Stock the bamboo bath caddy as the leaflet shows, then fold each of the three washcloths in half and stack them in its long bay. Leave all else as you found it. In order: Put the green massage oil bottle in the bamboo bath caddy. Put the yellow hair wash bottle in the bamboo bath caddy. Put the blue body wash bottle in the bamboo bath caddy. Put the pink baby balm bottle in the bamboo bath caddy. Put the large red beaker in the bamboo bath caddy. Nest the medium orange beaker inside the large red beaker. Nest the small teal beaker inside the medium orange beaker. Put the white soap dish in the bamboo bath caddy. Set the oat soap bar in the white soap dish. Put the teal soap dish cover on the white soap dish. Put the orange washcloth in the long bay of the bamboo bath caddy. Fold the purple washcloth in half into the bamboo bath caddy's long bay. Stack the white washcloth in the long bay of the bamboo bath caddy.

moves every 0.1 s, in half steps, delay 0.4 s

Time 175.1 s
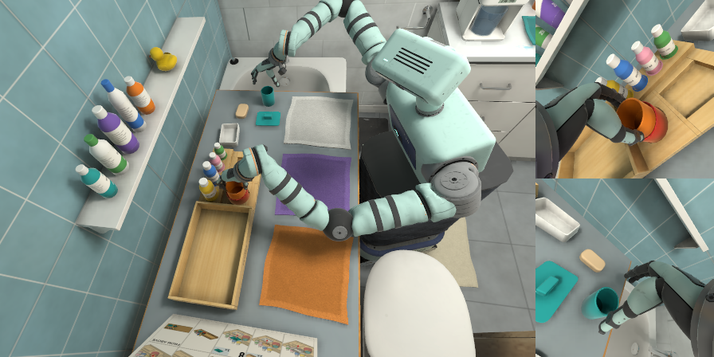C559 R478695469500600500405500531081t513490604i518587604m503588605e557650512 L454698356499600498599501486057t512493605i517423606m503425605e532689318

L504506498
L502504498
L502504500
hold
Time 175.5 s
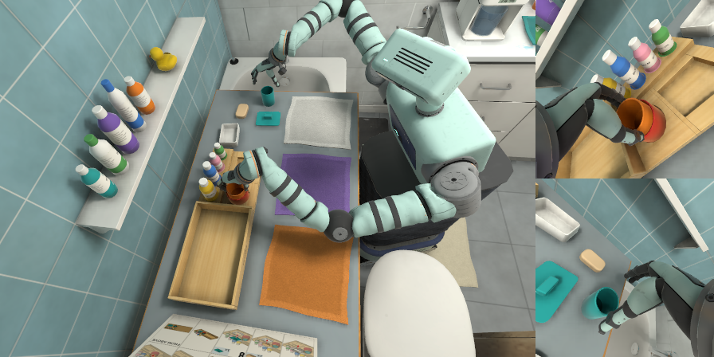C559 R478695469500600500405500531081t513490604i518587604m503588605e557650512 L454701356499600498599501486057t512493605i517423606m503425605e533691317

hold
hold
Lt500494500m501505500
Lt500499500i500501500m500501500
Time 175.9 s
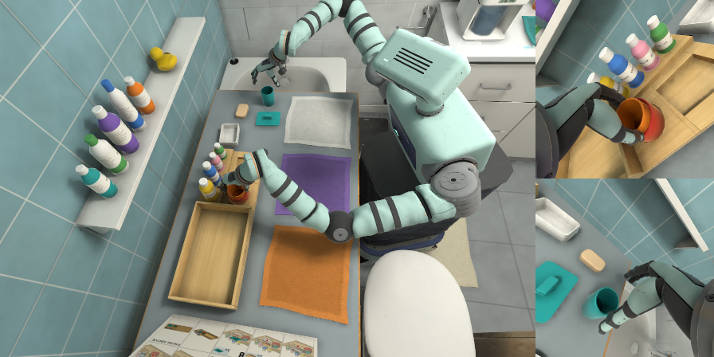C559 R478695469500600500405500531081t513490604i518587604m503588605e557650512 L454703356499600498599501486057t512493605i517423606m503425605e533692317

Lt500501500i500499500m500499500
L504496498t500502500i500498500m500498500
Lt500502500i500497500m500498500
Lt500503500i500497500m500497500
Lt500511500i500493499m500491500
Li501493499m500492500
